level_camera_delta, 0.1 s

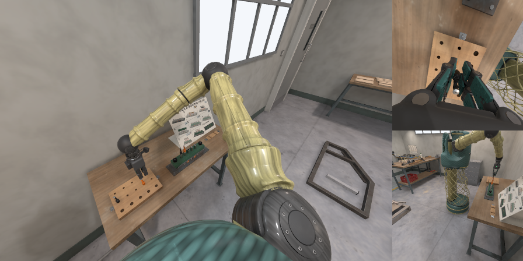R -304 655 408, 0 100 -1, 68 -1 -73, 16. Base. Camera 1609, 0 64 77, 100 0 0

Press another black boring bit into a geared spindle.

R541484535500500499484 B500500500
